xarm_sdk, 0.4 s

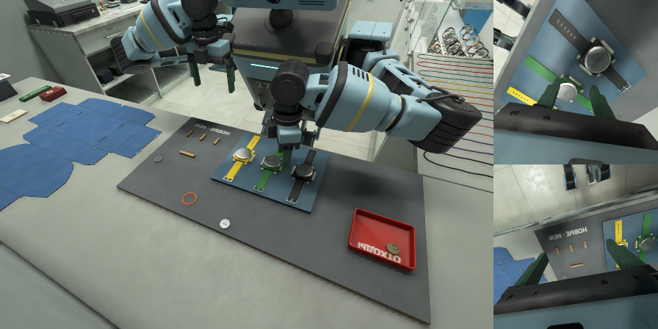R 342 -130 180, 0 0 -100, 0 100 0, 110. L 441 134 69, 0 0 -100, 88 48 0, 55. Base. Camera 869 262 493, -61 -35 -71, -45 89 -5
right.set_servo_cartesian([341.6, -129.7, 179.8, -180.0, 0.0, 180.0])
right.set_gripper_position(850)
left.set_servo_cartesian([441.2, 133.8, 68.8, -179.8, -0.1, 118.6])
left.set_gripper_position(423)
base.move(0.0, 0.0, 0.0)

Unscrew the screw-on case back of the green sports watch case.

right.set_servo_cartesian([341.5, -129.4, 179.8, -180.0, 0.0, 180.0])
left.set_servo_cartesian([441.9, 102.3, 67.1, -179.7, 0.2, 108.8])
base.move(-0.2, -0.1, 0.0)
